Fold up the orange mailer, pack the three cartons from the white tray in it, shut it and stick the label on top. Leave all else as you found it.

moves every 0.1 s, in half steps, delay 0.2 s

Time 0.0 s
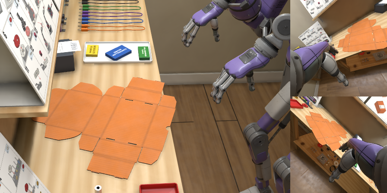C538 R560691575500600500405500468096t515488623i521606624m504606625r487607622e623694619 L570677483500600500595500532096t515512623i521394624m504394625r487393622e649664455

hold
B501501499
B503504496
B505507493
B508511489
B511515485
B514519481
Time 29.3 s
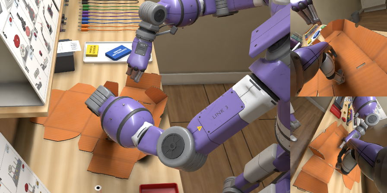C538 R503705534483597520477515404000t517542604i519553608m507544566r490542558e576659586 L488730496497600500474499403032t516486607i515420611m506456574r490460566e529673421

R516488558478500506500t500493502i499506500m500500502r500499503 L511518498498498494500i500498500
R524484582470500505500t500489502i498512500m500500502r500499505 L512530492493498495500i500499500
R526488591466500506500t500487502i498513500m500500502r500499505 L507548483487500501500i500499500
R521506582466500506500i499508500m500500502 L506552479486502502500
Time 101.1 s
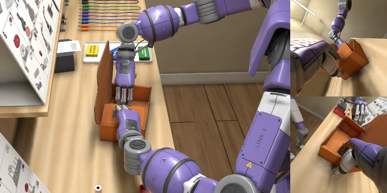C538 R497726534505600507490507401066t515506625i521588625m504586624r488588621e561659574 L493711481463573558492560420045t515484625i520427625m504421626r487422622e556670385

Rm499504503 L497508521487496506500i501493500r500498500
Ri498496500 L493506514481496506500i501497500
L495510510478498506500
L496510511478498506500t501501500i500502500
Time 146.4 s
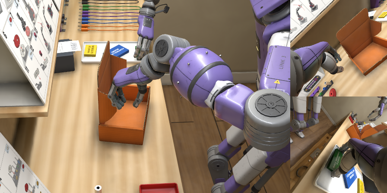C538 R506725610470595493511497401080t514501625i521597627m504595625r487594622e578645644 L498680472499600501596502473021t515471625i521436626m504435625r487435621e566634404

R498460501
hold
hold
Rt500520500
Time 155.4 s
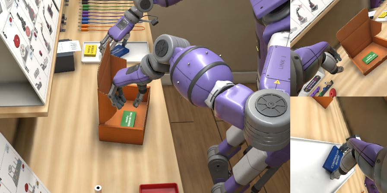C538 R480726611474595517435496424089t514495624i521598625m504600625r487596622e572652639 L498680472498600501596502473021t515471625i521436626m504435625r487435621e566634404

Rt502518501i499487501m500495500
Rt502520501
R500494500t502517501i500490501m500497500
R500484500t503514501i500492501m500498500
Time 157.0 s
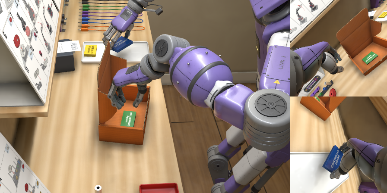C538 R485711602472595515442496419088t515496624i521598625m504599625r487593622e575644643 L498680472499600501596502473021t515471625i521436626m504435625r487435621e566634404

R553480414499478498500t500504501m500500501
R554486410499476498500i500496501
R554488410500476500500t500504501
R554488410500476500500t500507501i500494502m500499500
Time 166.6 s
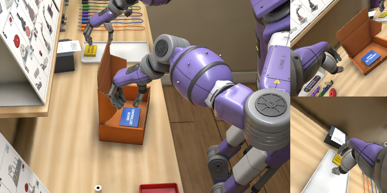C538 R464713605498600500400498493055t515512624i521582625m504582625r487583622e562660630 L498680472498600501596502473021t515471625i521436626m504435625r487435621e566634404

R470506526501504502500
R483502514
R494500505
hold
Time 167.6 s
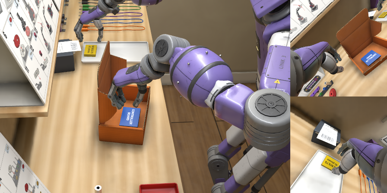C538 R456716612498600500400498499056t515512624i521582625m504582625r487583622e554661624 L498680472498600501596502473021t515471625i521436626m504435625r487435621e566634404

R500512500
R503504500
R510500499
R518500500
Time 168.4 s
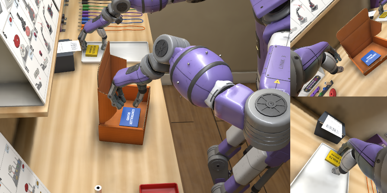C538 R459724613499600500400499499056t515512624i521582625m504582625r487583622e557664624 L498680472498600501596502473021t515471625i521436626m504435625r487435621e566634404

R497502500
R494504500
R494510500
R496514501t500503500i500497500m500497500r500497500
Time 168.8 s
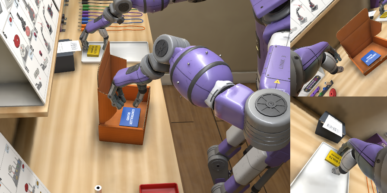C538 R460724613499600500400499499056t515512624i521582625m504582625r487583622e558664624 L498680472498600501596502473021t515471625i521436626m504435625r487435621e566634404

R494512500t500505500i500495500m500495500r500495500
R494504500i500495500m500495500r500495500
R496504498i500495500m500495500r500495500
Rt500505500i500496500m500496500r500495500
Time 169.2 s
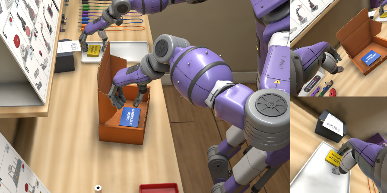C538 R459726613499600500400499499053t515512624i521580625m504579626r487581622e556664623 L498680472498600501596502473021t515471625i521436626m504435625r487435621e566634404

hold
Rt501505500i500498500
Rt501505500
Rt501501500r500498500
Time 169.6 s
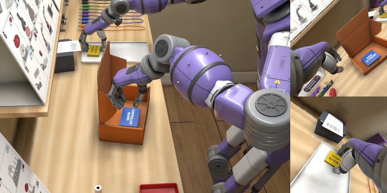C538 R458726612499600500400499499045t514514625i521575625m504574625r487575622e556664622 L498680472498600501596502473021t515471625i521436626m504435625r487435621e566634404

Rt501509499i500495499m500497499r500494500
Rt501517497i500491498m500495498
Rt502524495i500488497m500493498
Rt502521496i500490498m500495499r500496499
R500496500t501519496m500495499
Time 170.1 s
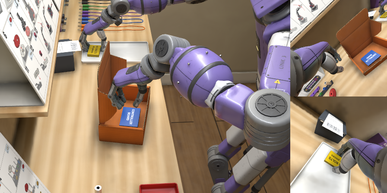C538 R458726612499600500400499499042t515516624i521572625m504572625r487571622e556664622 L498680472498600501596502473021t515471625i521436626m504435625r487435621e566634404

R500486500t501517497i500491499
R498464501t500514498i500492499m500496499
R500450500t499513498i500493499r501497499
R500462500t499511499i500494499m500497500
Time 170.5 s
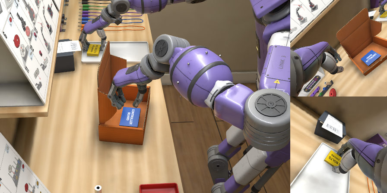C538 R458724612499600500400499499041t516516624i521573625m504572625r487571622e556664623 L498680472499600501596502473021t515471625i521436626m504435625r487435621e566634404

Rt498509499i500495499m500498500r500498499
R500498500t498508499i500496499
Rt498507499r500499500
R506496495t499506500i500498500m500499500
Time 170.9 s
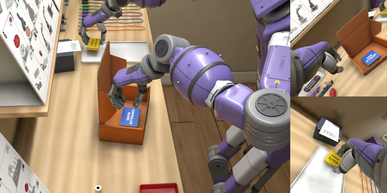C538 R458718613499600500400499499042t515515624i521573625m504572625r487571622e557662625 L498680472498600501596502473021t515471625i521436626m504435625r487435621e566634404

R529478472500502500500e520494520
R553460448500504500500t500507500i500497500e538492531
R568454435500504500500t500507499
R573456429500504500500t500506499i500498499
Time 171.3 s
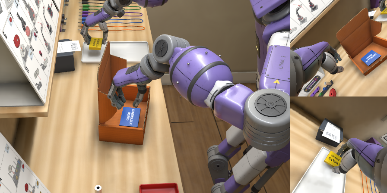C538 R462715609498600500400498500043t514515625i521573626m504572626r487571622e559661627 L498680472499600501596502473021t515471625i521436626m504435625r487435621e566634404

R573468429t499505499
R575478427500504497500t499504500i500499500
R578486425500504497500t500507499i500497500
R579490423499504498500t500511498i499495499m501497499r500498499
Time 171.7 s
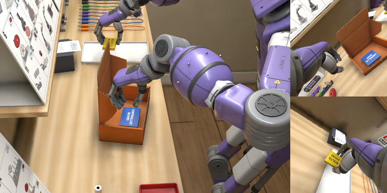C538 R477706594498600501400498503043t514515625i521573625m504572626r487571622e567661632 L498680472498600501596502473021t515471625i521436626m504435625r487435621e566634404

R578492425499504498500
R579492423499504498500t500509499
R578492425499504498500r500499500e504528478
R578494422500504497500t500510499e499534469
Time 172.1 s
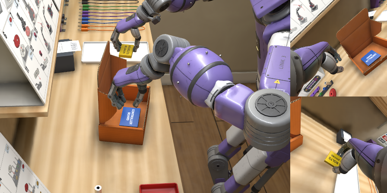C538 R494704578498600500400498506042t514515624i521573625m504572625r487571622e572665631 L498680472499600501596502473021t515471625i521436626m504435625r487435621e566634404

R576492420502504499500t500511499e494542457
R568492420502504499500
R549496410r500498499
R528500398499502498500
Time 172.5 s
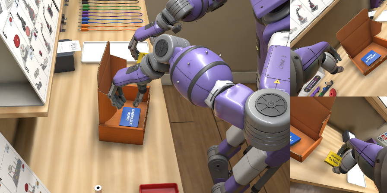C538 R510702561498600501400498509042t514516624i521573625m504572625r487572622e572672624 L498680472498600501596502473021t515471625i521436626m504435625r487435621e566634404

R507502393
R496504389e452534390
R491504389e452522393
R488504394e460512397
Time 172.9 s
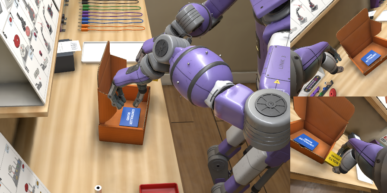C538 R515702540499600500401499511042t514516624i520573625m504572625r487571621e566683606 L498680472498600501596502473021t515471625i521436626m504435625r487435621e566634404

R477506398500500500500e466504403
R464510401t500509499r501499500e468496408
R439516423e467486431
R421526452e468482457
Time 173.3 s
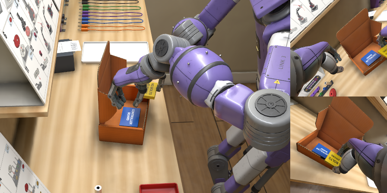C538 R511704517499600501401499511042t514516624i520573625m504572625r487571621e557686583 L498680472498600501596502473021t515471625i521436626m504435625r487435621e566634404

R434554476
R458576489
R482568497
R494540502
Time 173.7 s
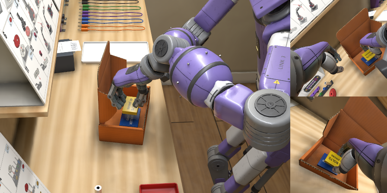C538 R498712508500600501401499511042t514516624i520573625m504572625r488572622e551684572 L498680472499600501596502473021t515471625i521436626m504435625r487435621e566634404

R500522503
R500512503t500507500i500497500m500498500r500499500
Rt500502500i500499500m500499500
Rt500499500i500501500m500501500r500501500
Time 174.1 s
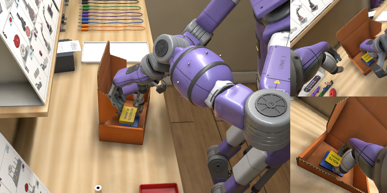C538 R496720507499600500401499511042t514515624i520573625m504572625r488572622e554685572 L498680472498600501596502473021t515471625i521436626m504435625r487435621e566634404

Rt500499500i500501500m500501500r500502500
Rt500498500i500502500m500502500r500503500
Rt500497500i500503500m500503500r500503500
R500504503t500494500i500506500m500507500r500507500
Rt501490500i500511500m500512500r500512500
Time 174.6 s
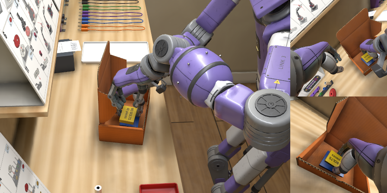C538 R496720507499600500401499511046t514514624i521574625m504574626r488574622e554685572 L498680472499600501596502473021t515471625i521436626m504435625r487435621e566634404

Rt501490500
hold
Rr500502500
Rt500502500
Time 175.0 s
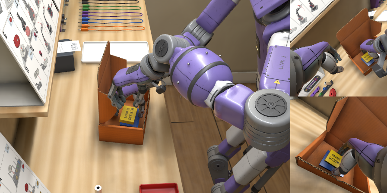C538 R496720508499600500401499511065t515505624i521585625m504585626r488585622e554685572 L498680472498600501596502473021t515471625i521436626m504435625r487435621e566634404

Rt500505500
hold
hold
Rt500503500
R502490499 L488488505503498500500t500501500i500499500m500499500r500499500
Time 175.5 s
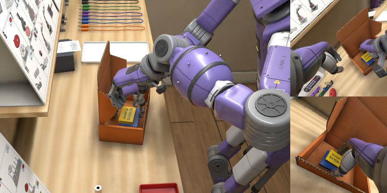C538 R496720508499600500401499511066t515505624i521586625m504587626r488587622e554685573 L498680472498600501596502473021t515471625i521436626m504435625r487435621e566634404

R506466498 L464464513509494498500
R508450501497500503500e490494504 L444444517515490495500
R508452501490500504500e495496515 L437438523517490496500
R511458504485498505500t500505500i500494500m500495500r500495500 L438440530516490497500
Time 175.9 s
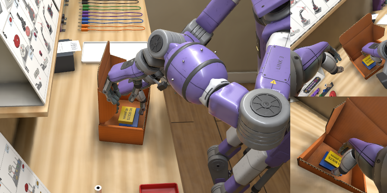C538 R497716507498600500401498511064t515507624i521586625m504587626r488587622e553685572 L493675474499600505597502475023t515472625i521435626m504434625r487434621e564634405

R514464507481498506500t500510500i500489500m500489500r500490500 L446446539516490497500
R516466510480498507500t500512500i500488500m500488500r500488500 L457454554516488497500
R519470515481498506500t500511500i500488500m500488500r500488500 L471464570516488497500
R524478519481498506500t500510500i500488500m500487500r500488500 L482484574513490497500
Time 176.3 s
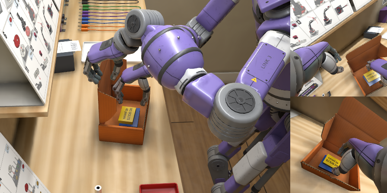C538 R499707508494599488401495510050t515514624i521578625m504579626r488580622e554685577 L481663482502598517599501483023t515472625i521435626m504434625r487434621e551636411

R528486523480500507500t500509500i500493500m500494500r500494500 L493508559
R532494525480500507500t500505500i500495500m500494500r500494500 L497522542503498500500
R531500526480498507500t500504500 L499522530503498500500
R529508525480498507500t500501500m500498500 L499516520
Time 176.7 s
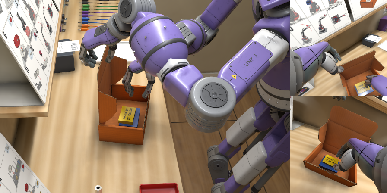C538 R504702512489596474401492510025t515526625i521566625m504567626r488568622e560687585 L478661495503597524599500489023t515472625i521435626m504434625r487434621e541639421

R527518525481498506500t500508498i500495499m500497499 L501506510
R521524519481498506500t500501500i500499500m500499500
R515526514484498506500t500501500e538494544
R508522509487500503500
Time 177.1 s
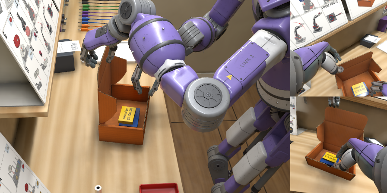C538 R510704516485591461401488510017t515531624i521562625m504563625r488564622e571689597 L478664499503597526599500490023t515472625i521435626m504434625r487434621e539642423

R505518506490500504500
R504514505494500502500
hold
hold
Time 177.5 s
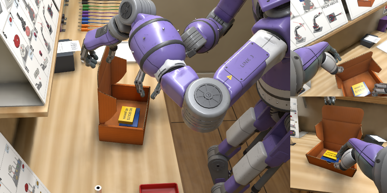C538 R512709518483586453402486511018t515530624i521563625m504563626r488564622e578688604 L478664499503597526599500490023t515472625i521435626m504434625r487434621e539642423

hold
hold
hold
L499500498
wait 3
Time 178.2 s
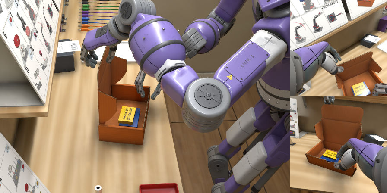C538 R512709518483586452402486511018t515530624i521563625m504563626r488564622e579688604 L477664499503597525599500490023t515472625i521435626m504434625r487434621e539642423

R502526499497498500500t500501500i500499500m500499499r500496500 L498524501t500495500i500504500m500505500r500505500
R502548499t500506499i500497499m500497499r500493500 L500546503501500502500t500493499i499505499m500502500r500507500e512514495
R501538502t500501500i500498500r500498500 L501538502t500498500i500504500m500502500r500501500
R501514502t500503500i500496500m500496500r500495500 Lt500496500i500506500m500505500r500504500
Rt500502501m500496501r500494500 Lr500505500
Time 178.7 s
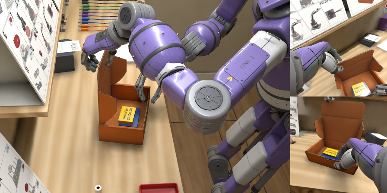C538 R512714518483586451401487510015t515532624i521562625m504562625r488561622e581688605 L477668499503597526599500490016t515468624i521438626m504437625r487438621e540643423

Rt500503500i500496500m500496500 Lt500496500i500507500m500505500r500505500
Rt500504500i500496500m500495500r500494499 Lt500495500i500507500m500505500r500505500
Rt500505500i500496500m500495500 Li500506499m500505500r500505500
Ri500495500m500495500r500499500 Lt500496500m500506500r500505500
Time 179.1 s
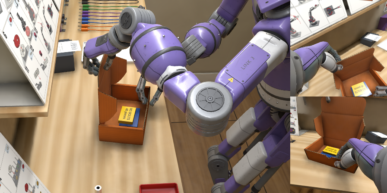C538 R513716518483586451401486510008t515535624i521558625m504557625r488554622e582688605 L477670499502597526599501490007t515465624i521443626m504442625r487443622e541644422

Rt500504500i500495500m500496500 Lt500495498i499506498m500501499r500507500
Rt500506498i500498499m500498499r500499499 Lt501484494i499511496m500503498r500506500
Rt501516493i500492496m500496497r500497499 Lt503474488i498516493m500505496r501504498
Rt503526488i499487493m500493495r500496498 Lt504471486i498517492m500506496r502506497
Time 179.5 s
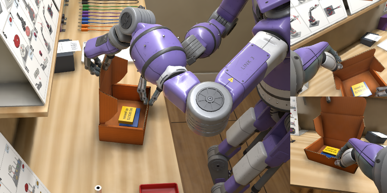C538 R512716518483586451401486510000t515538625i521554626m504553626r488553622e582688605 L477670499502597526599501490000t515463625i521448626m504447626r487448622e541644422

R500502500t503527487i499485493m500492495 Lm500506497
R503506500502500499500r501496498 L506500500501500507500t504472487r501505498
R504512502503500497500m501492496 L510500499502500517500t503473488m501505498
R504512502 L511502498501500520500i497516493
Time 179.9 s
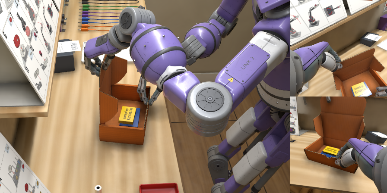C538 R513716518483586451401486510000t515540624i521553625m504552625r487552621e582688605 L477670499502597526599501490000t515461624i522449626m504448624r488449622e541644422

L511502498501500520500
R503512500 L507504499503500519500
L504504499503500519500
L504506499501500520500i499518492r501506497
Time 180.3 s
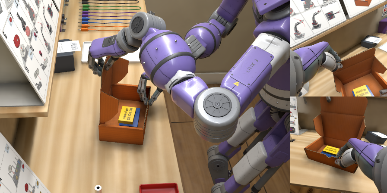C538 R513716518483586452401486510000t516541623i522553625m504553625r488552621e582688605 L479670499490596527598514489000t515461624i521449626m505448624r487449622e545645419

L504508499503498521500
Rt502524489 L504512499502498527500
L507516499503500534500
L511522498505500536500
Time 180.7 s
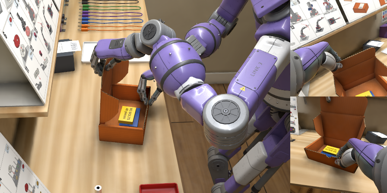C538 R513716518483586452401486510000t516541623i522553625m504553625r488552621e582688605 L480670499475592529595529490000t516460624i522448626m505448624r487449622e550648417

L514528498505498536500
L514532498503498534500
L514538498503498534500e552542502
L513544499505498536500
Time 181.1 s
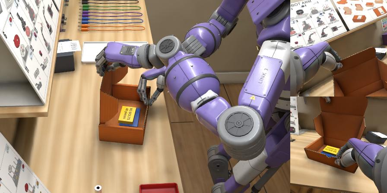C538 R513716518483586452401486510000t516541623i522553625m504553625r488552621e582688605 L481671499452582532584553491000t516460624i522447626m505448625r487449622e560654414

L511548498503498537500t502475488i497520491r501505498
L507548499503500534500
L504544499503500534500
L504544499503498534500e549554535
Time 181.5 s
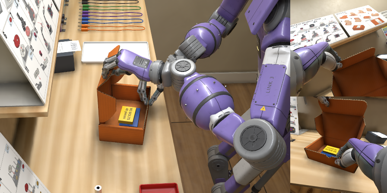C538 R513716518483586452401486510000t516541623i522553625m504553625r488552621e582688605 L484674498431564534566575493000t516459624i522447626m505446625r487447623e571663415

L502542499505498533500
L499542498505498533500
L497542500503500534500t503473487i497518492
L494542500505500533500
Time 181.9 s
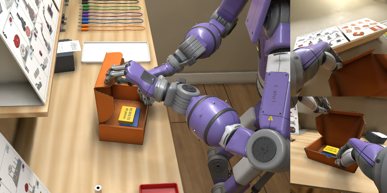C538 R513716518483586452401486510000t516541623i522553625m504553625r488552621e582688605 L485680498416543535544590495000t515461624i522448626m505447625r487446623e581673421

L493542501504500529500t502479491i497513494m500506497r501505498
Rt501524489i498485493 L498536504500488516500t501493497i498505498m500502499r500502499
L504530505497478503500t500501500i499500500m500501500r500501500
L503526503498484494500i501500500m500500499r500500499
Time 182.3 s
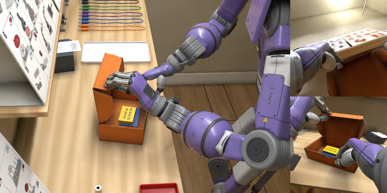C538 R513716518483586452401486510000t516541623i522553625m504553625r488552621e582688605 L485684498408517535518598498000t515461624i523448626m505445625r487445623e580678428

L497524503m500502499
L490522501499498496500t501499499i500501499m500502498r501501499
L486522502t501500499i500499499m500502498r501500499
L484524503t501505499i500493498m500496498r500493498
